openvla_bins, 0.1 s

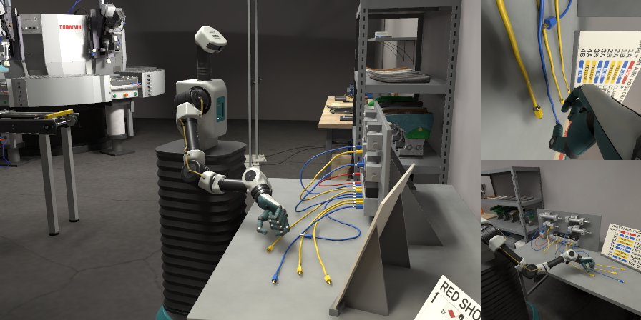R 94 241 1612, -29 77 -57, 94 12 -32, 13, tips 18 27 107, 17 67 108, 6 43 74, -10 40 66, -22 39 59. Base. Camera 651, -1 -97 -22

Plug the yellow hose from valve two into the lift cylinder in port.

128 132 129 128 128 128 35 128 128 128 128 128 128 128 128 128 128 128 128 128 128 128 128 128 128
